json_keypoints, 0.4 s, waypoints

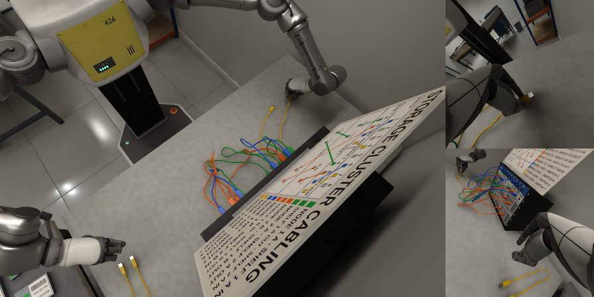R 621 -347 193, 13 21 -97, 66 71 25, 8, tips 16 34 134, 17 68 135, 7 47 80, -11 43 71. L 551 545 37, 0 0 -100, 91 42 0, 1, tips 16 -38 134, 18 -62 135, 7 -49 68, -11 -47 60. Base. Camera 829 -98 941, -29 24 -93, 65 76 -1
{"right": {"points": [605.3, -372.7, 308.7, 612.0, -356.8, 189.1, 630.3, -337.2, 195.9], "thumb": [15.8, 33.6, 134.2], "index": [16.6, 68.2, 135.4], "middle": [6.8, 46.9, 79.8], "ring": [-10.7, 43.5, 70.9]}, "left": {"points": [551.4, 544.6, 157.1, 560.5, 549.1, 37.0, 541.2, 540.1, 37.1], "thumb": [16.4, -37.7, 134.1], "index": [17.6, -61.6, 135.3], "middle": [6.9, -48.9, 67.9], "ring": [-10.7, -47.1, 60.0]}, "base": [0.0, 0.0, 0.000]}

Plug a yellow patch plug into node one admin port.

{"right": {"points": [605.1, -373.0, 308.7, 611.6, -357.1, 189.1, 630.2, -337.2, 196.0], "thumb": [15.6, 33.7, 134.2], "index": [17.0, 68.8, 135.9], "middle": [6.7, 47.6, 79.9], "ring": [-10.7, 43.6, 70.3]}, "left": {"points": [551.1, 543.7, 135.0, 559.8, 548.3, 15.0, 541.7, 539.8, 15.0], "thumb": [19.3, -64.0, 123.4], "index": [22.1, -36.6, 123.6], "ring": [-10.6, -46.5, 60.4]}}
